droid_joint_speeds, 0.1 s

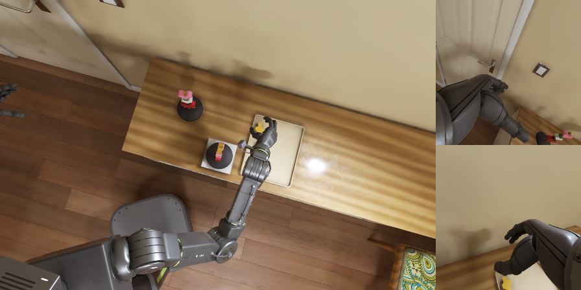R joints -22 32 58 109 39 -59 49, 353 -638 254, 64 8 -76, 28 -95 13, 47, tips 13 10 104, 20 69 105, 5 69 105, -8 34 56, -17 33 50. L joints 77 41 -54 106 72 -64 96, 564 38 490, 2 -85 -53, -97 -15 20, 81, tips 13 10 103, 18 -89 104, 3 -89 105, -11 -90 102, -24 -88 86. Torso joints 811. Base. Camera 192 -432 1357, 12 -4 -99, -27 -96 1

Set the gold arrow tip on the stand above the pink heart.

[0.04, 0.06, -0.25, -0.70, 0.10, 0.37, -0.43, 0.42, 0.000, 0.000, 0.000, 0.000, 0.000, 0.000, 0.000, 0.000, 0.000, 0.000, 0.000, 0.000, 0.000, 0.000, 0.000, 0.00, 0.00, 0.00, 0.00, 0.00, 0.00, 0.00, 0.00, 0.000, 0.000, 0.000, 0.000, 0.000, 0.000, 0.000, 0.000, 0.000, 0.000, 0.000, 0.000, 0.000, 0.000, 0.000, 0.000, 0.000, 0.000, 0.00]
